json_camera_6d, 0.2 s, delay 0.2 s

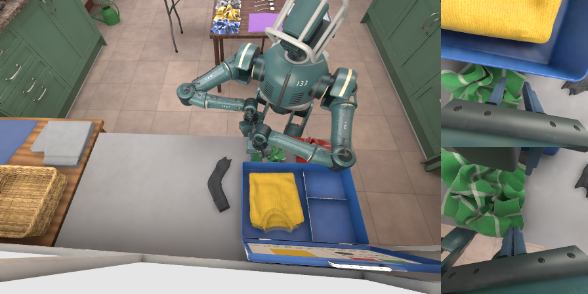R 164 -47 1046, 14 65 75, -93 34 -12, 2. L 178 52 982, 4 52 85, -99 -6 8, 36. Base. Camera 1725, -5 -46 -89
{"right": {"position": [0.164, -0.047, 1.046], "rotation": [0.332, 0.680, -0.653, -0.933, 0.337, -0.124], "gripper": 0.002}, "left": {"position": [0.178, 0.052, 0.982], "rotation": [-0.096, 0.852, -0.514, -0.995, -0.061, 0.084], "gripper": 0.036}, "base": [0.000, 0.000, 0.000]}

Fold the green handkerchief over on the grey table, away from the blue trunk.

{"right": {"position": [0.164, -0.047, 1.046], "rotation": [0.331, 0.681, -0.653, -0.934, 0.336, -0.123], "gripper": 0.002}, "left": {"position": [0.179, 0.062, 1.000], "rotation": [-0.095, 0.853, -0.513, -0.995, -0.061, 0.083], "gripper": 0.036}, "base": [0.000, 0.000, 0.000]}
